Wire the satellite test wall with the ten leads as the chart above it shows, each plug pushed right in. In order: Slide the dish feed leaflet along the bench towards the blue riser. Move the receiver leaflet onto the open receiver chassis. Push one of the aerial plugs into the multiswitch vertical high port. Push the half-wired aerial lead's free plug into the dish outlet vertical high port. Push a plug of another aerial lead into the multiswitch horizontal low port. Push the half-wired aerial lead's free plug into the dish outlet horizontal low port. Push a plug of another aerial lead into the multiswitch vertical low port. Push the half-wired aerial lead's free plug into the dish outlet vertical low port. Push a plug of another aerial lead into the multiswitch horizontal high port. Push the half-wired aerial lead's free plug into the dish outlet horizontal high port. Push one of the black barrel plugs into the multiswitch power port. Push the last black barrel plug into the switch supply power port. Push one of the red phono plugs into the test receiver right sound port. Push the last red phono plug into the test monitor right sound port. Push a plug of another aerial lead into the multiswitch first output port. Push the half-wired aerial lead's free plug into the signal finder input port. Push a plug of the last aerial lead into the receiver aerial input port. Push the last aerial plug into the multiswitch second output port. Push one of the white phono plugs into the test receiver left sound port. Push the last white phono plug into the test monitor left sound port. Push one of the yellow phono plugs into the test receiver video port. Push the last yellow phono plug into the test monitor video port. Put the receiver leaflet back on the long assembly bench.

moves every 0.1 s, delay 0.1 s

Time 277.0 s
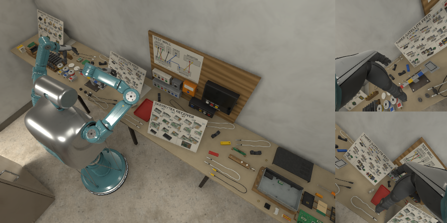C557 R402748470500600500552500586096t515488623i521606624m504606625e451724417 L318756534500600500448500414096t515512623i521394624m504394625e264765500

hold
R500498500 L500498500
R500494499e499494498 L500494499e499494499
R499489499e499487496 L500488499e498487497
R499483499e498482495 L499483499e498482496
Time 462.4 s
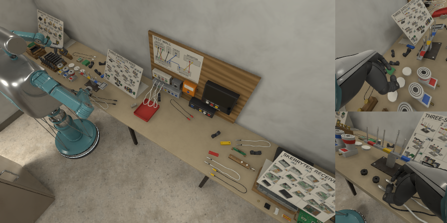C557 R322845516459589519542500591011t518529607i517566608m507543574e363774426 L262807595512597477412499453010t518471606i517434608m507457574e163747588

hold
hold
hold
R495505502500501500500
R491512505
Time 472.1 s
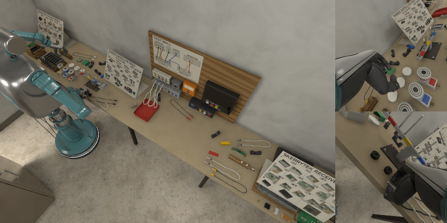C557 R315857517505600499544499590002t517534607i518558608m506543574e348798439 L262807595512597477412499453010t518471606i517434608m507457574e163747588

Rt501505496i501494496m500500499
Rt502513492i503488492m500500497
Rt503519488i504484488
Rt502517490i503485490m500500497
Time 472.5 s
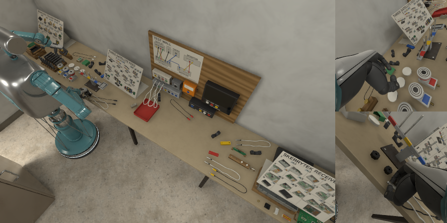C557 R315857517505600499544499590000t518536605i519556607m506543572e348798438 L262807595512597477412499453010t518471606i517434608m507457574e163747588

Rt502518490i504483489m500500497
Rt502517491m500500497
Rm500500497
Rm500500497
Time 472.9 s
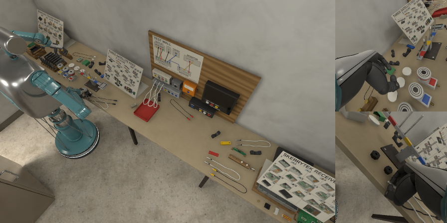C557 R315857517505600499544499590000t518536605i519556607m506543568e348798438 L262807595512597477412499453010t518471606i517434608m507457574e163747588

hold
Rm500500497
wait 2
R500498500m500501498
R501495500
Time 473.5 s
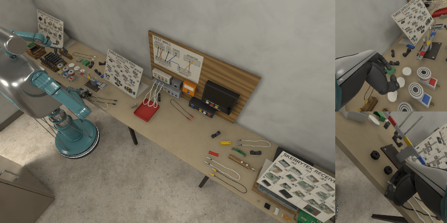C557 R315857517505600499544499590000t518536605i519556607m506543565e348798438 L262807595512597477412499453010t518471606i517434608m507457574e163747588

R502489500
R503483500500499501500
R506476499500496504500
R510472499500492509500
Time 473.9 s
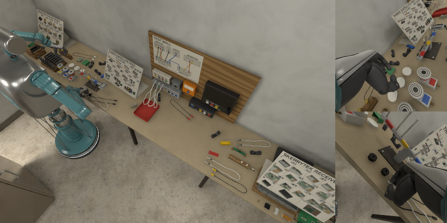C557 R316851517504600499542499591000t518536605i519556607m506544563e351795438 L261807595512597477412499453010t518471606i517434608m507457574e163747588

R514470498500485515500
R516469498500480520500e543438487
R515472498499481521500e536438492
R513476498498484519500
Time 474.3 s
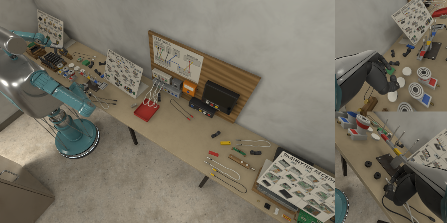C557 R321840516485599498523506597000t518536605i519556607m506544563e364779434 L262807595512597477412500453010t518471606i517434608m507457574e163747588

R513479498497485518500
R514478499496486517500
R514476500495487516500
R514475500494487515500
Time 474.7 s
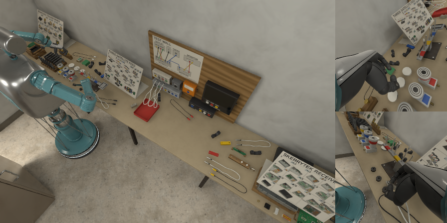C557 R326829515460590485495514599000t518536605i519556607m506544563e372760433 L262807595512597477412499453010t518471606i517434608m507457574e163747588

R517467502492488512500
R521455503490489509500
R524446505488491505500
R526441506487494501500
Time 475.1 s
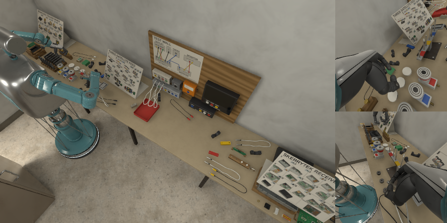C557 R334812515450580467476524594000t517536605i519556607m506544563e375757439 L262807595512597477412499453010t518471606i517434608m507457574e163747588

R527439506489497499500
R526439505491501499500
R523438503494506500500
R521436502497512501500
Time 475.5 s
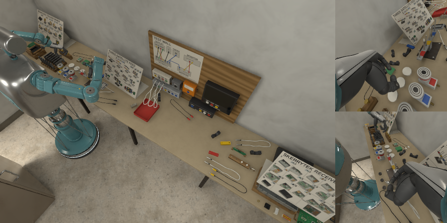C557 R345785517451575456475537590000t517536605i519556607m506544563e377751446 L262807595512597477412499453010t518471606i517434608m507457574e163747588

R520436501499515502500
R518436500501517503500
R516436501503517503500t503516492i504482488m500501499
R515435501504516504500
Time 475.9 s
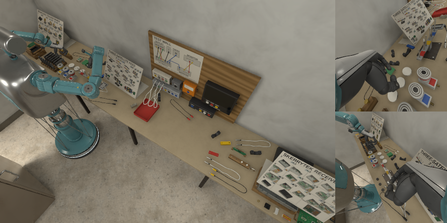C557 R352761518441574466492536593000t517536605i519556607m506544563e378745446 L262807595512597477412500453010t518471606i517434608m507457574e163747588

R514437500505516504500
R512440499506517504500e500481499
R513449496508520504500
R514461493509523504500
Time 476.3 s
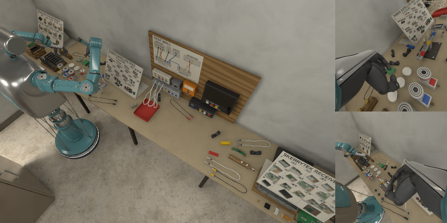C557 R358734519432572488514529595000t517536605i519556607m506545562e378738446 L262807595512597477412499453010t518471606i517434608m507457574e163747588

R516473489509525502500
R517481486510527501500
R516484485510528500500
R516485485510529500500
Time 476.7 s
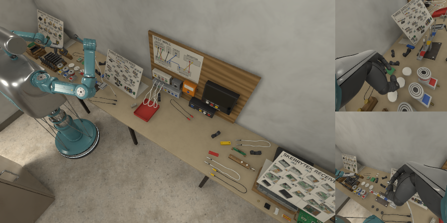C557 R365719515432568529552516584000t517536605i519556608m506545562e373735428 L262807595512597477412500453010t518471606i517434608m507457574e163747588

R516486485510528499500
R516486485509528497500
R516485485509528496500
R516485486509528495500
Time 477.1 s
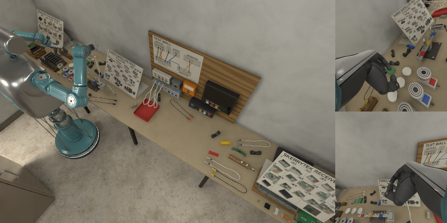C557 R372714511450564559579506561000t517536605i519556608m506545562e367735417 L262807595512597477412500453010t518471606i517434608m507457574e163747588

R515486486508526495500
R514487487507525495500
R511490490505520495500i504482486
R507493493503513496500
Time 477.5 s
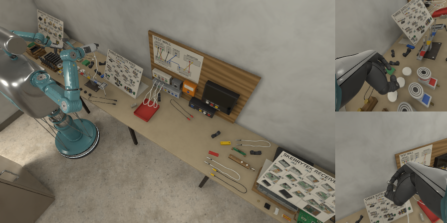C557 R381707505487557581597492522000t517536605i519556608m506545562e361734408 L261807595512597477412499453010t518471606i517434608m507457574e163747588

R504496497501507498500
R502499499
hold
hold
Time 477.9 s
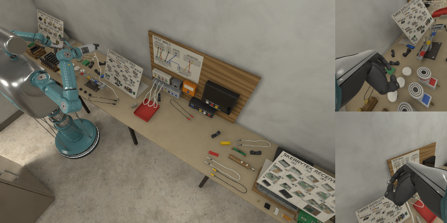C557 R383705504496555583599489512000t517536605i519556607m506545562e361734409 L262807595512597477412499453010t518471606i517434608m507457574e163747588

hold
hold
hold
hold
